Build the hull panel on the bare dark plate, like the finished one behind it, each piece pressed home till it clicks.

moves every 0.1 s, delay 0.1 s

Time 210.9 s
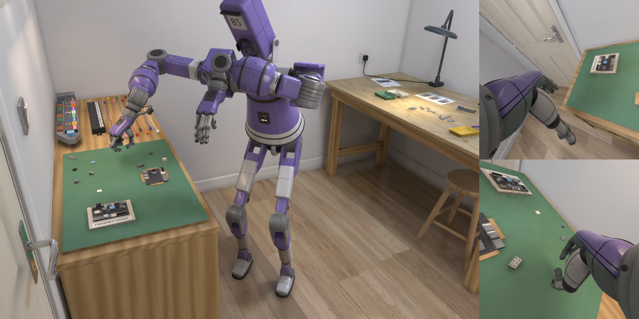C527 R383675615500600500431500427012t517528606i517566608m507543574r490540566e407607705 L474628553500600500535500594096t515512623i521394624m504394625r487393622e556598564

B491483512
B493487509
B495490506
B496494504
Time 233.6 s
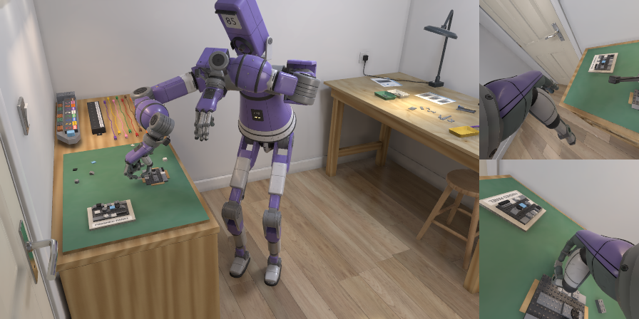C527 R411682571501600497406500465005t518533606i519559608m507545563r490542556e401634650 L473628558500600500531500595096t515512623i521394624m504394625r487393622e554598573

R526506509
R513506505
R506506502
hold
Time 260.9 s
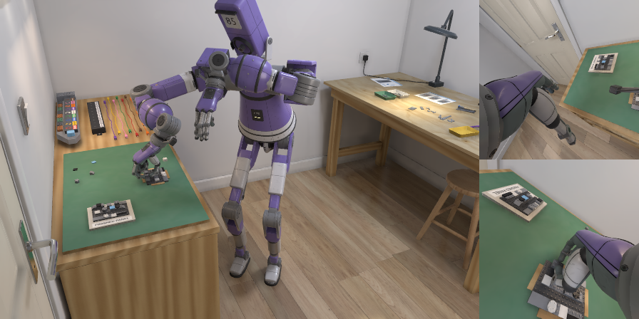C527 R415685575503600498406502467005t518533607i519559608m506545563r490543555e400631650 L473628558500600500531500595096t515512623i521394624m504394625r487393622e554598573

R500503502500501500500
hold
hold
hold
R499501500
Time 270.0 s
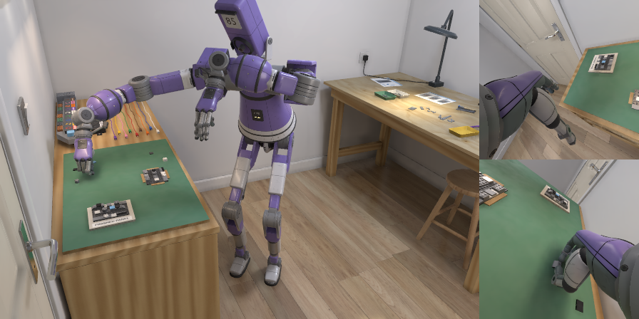C527 R357687588499600500517500401004t518533606i518559608m506543570r490540562e395626668 L473628558500600500531500595096t515512623i521394624m504394625r487393622e554598573

R500485500i501494497m500500497r500501497
R500481500
R500486500m500500497r500501497
hold
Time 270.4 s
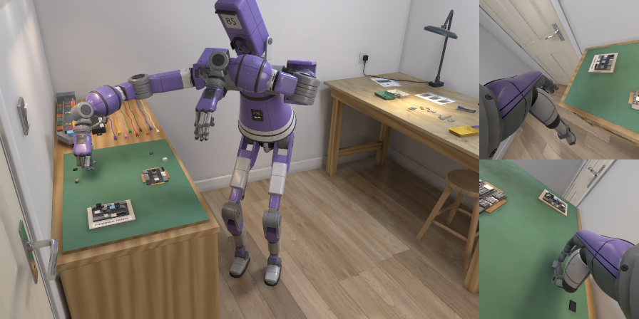C527 R357681588499600500517500401004t518533607i518559608m506543567r490541559e394625669 L473628558500600500531500595096t515512623i521394624m504394625r487393622e554598573

hold
Rm500501498r500501498
hold
R505501499501504500500
R511500497501508499500
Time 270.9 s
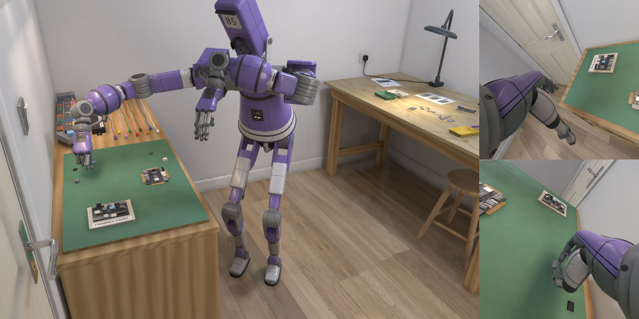C527 R357680588499600500516500401004t518533607i518559608m507544563r490542556e394624670 L473628558500600500531500595096t515512623i521394624m504394625r487393622e554598573

R521500493500514499500
R530500491500520500500
R538501489501525499500
R541500487500527499500
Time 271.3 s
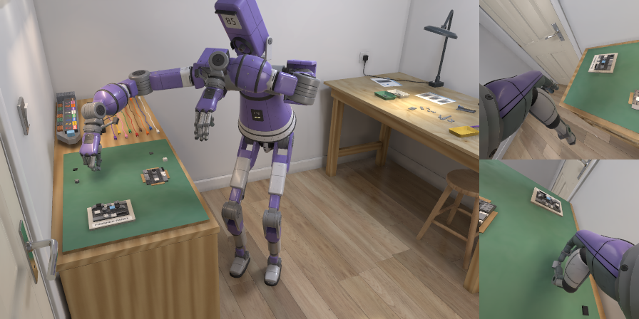C527 R367680585500600501494501400004t518533607i518559608m507544563r490543556e394622676 L473628558500600500531500595096t515512623i521394624m504394625r487393622e554598573

R543500486500529498500
R544499486500530498500e500499493
R545499485500532499500e500500483
R547499484499533499500
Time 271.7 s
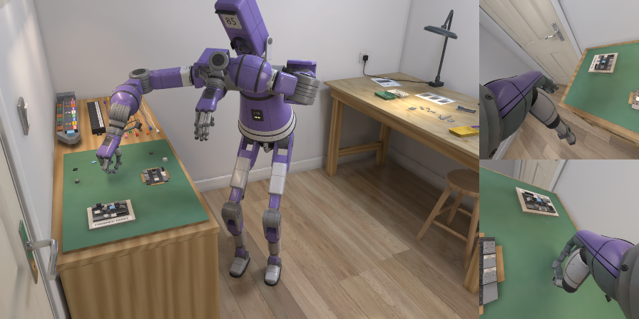C527 R385681580503600501454502411004t518533607i518559608m507544563r490543556e393621677 L473628558500600500531500595096t515512623i521394624m504394625r487393622e554597573

R547500484499533499500
R547500485499533499500
R544501486500531499500
R540503487500528499500
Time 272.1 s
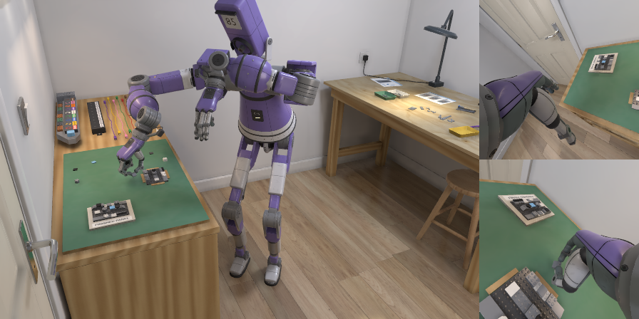C527 R404680574504600498419502441004t518533607i518559608m507544563r490543556e395624663 L473628558500600500531500595096t515512623i521394624m504394625r487393622e554598573

R530506490500521499500
R521508494500515499500
R512508497500509500500
R505507499
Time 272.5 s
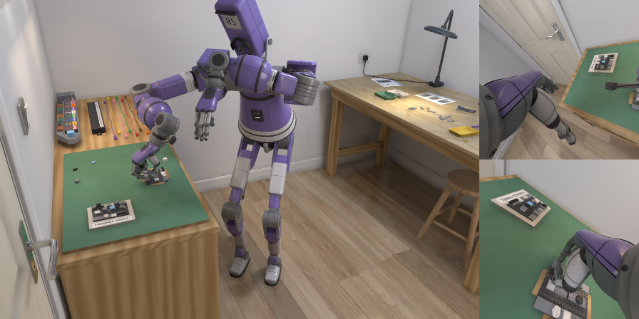C527 R416683571504600497406503466004t518533607i518559608m507544563r490543556e401629648 L473628558500600500531500595096t515512623i521394624m504394625r487393622e554598573

R502505499
R500503500
hold
hold
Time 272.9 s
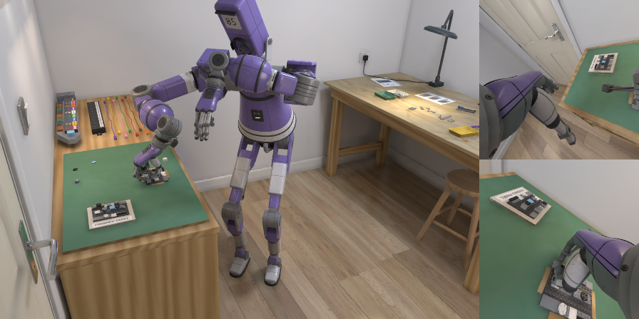C527 R417684571504600497406502467004t518533607i518559608m507544563r490543556e402631646 L473628558500600500531500595096t515512623i521394624m504394625r487393622e554598573

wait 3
R499502501501501498500
R499503502501501497500
R499504503
R499503502
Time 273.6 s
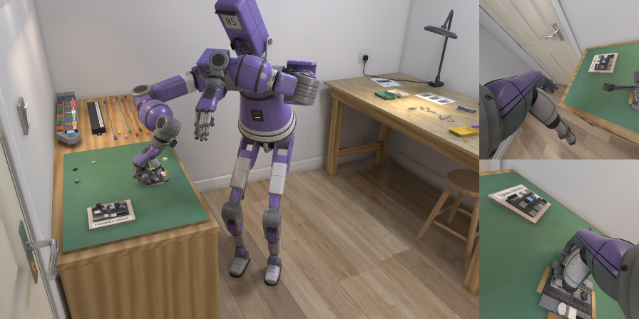C527 R417685571506600498405505468004t518533607i518559608m507544563r490543556e402631647 L473628558500600500531500595096t515512623i521394624m504394625r487393622e554598573

hold
R499501500
hold
R498501500
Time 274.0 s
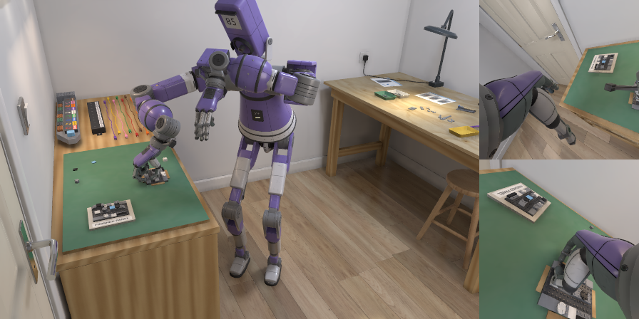C527 R416686572506600498406505468004t518533607i518559608m507544563r490543556e401631647 L473628558500600500531500595096t515512623i521394624m504394625r487393622e554598573

R498501500
R498501499
hold
hold
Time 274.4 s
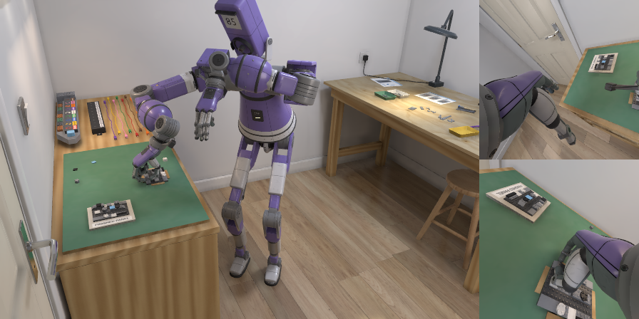C527 R416686572506600498406505468005t518532607i518559608m507544563r490543556e401631648 L473628558500600500531500595096t515512623i521394624m504394625r487393622e554598573

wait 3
R499502500t501509495i501491496m500500501r500500501
R500502500
Rt501503499i501497499m500501500
R500501500t500499500i500501500m500500499r500500499
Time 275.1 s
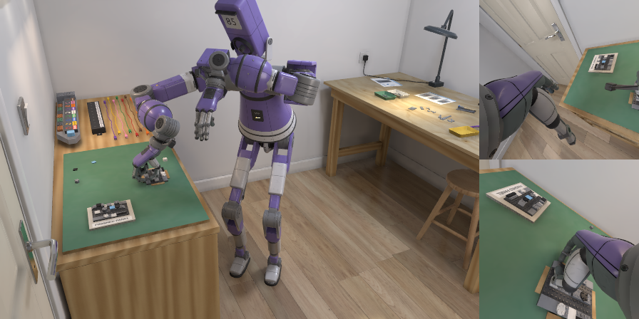C527 R416686571506600498406505468004t518532607i518559608m506544564r490543556e401631648 L473628558500600500531500595096t515512623i521394624m504394625r487393622e554598573

R501498500501500503500t500498500r500500499
R501495500502500506500t500503499i500497499m500499511r500498510e503495492
R502494499502500505500t501510496i502491496m500499509r500498508
Rt501515492i503487492m500500503r500500503
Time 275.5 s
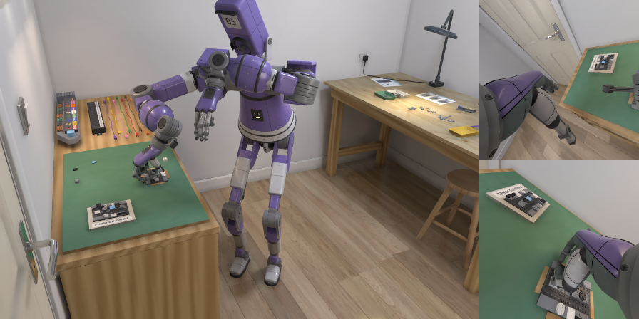C527 R416684572501600500405501468003t518533606i518558608m507543569r490541561e402630646 L473628558500600500531500595096t515512623i521394624m504394625r487393622e554598573

Rt499502501i500498501m500500503r500500503
Rt499498503i499499503
Rt499499503
Rt500503501
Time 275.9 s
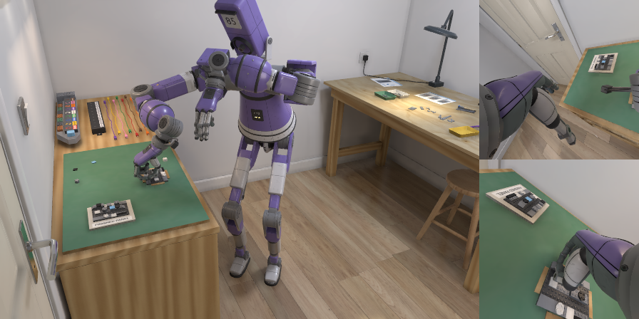C527 R416684572500600500405500468000t518538606i519552607m507543573r490540566e402630645 L473628558500600500531500595096t515512623i521394624m504394625r487393622e554597573

Rt500505500i500499500
Rt501503498i501497498
R503502502i501497498m500500498r500500498
R506504504t500502498m500500497r500500497
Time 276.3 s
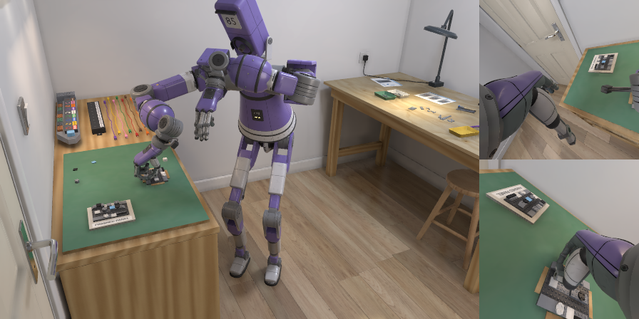C527 R416684572500600500405500468000t518540607i519552608m507543574r490540566e402630645 L473628558500600500531500595096t515512623i521394624m504394625r487393622e554597573

R505508503t500502499m500500497r500500497
R502513501m500500497r500500497
R501517501i500498500r500501498
R502520501m500501498r500501498
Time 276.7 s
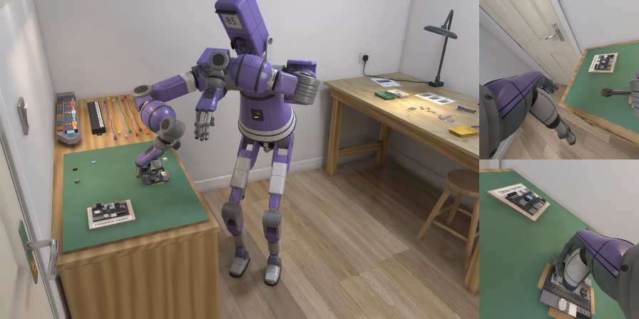C527 R417686572500600499405499468000t518539605i520551605m507543570r490541562e402631645 L473628559500600500531500595096t515512623i521394624m504394625r487393622e554597573

R502520502t501508497i501494499
R502520502t502513494i502489496m500500498r500500498
Rt502516492i502487494m500500497r500501497
Ri501487495
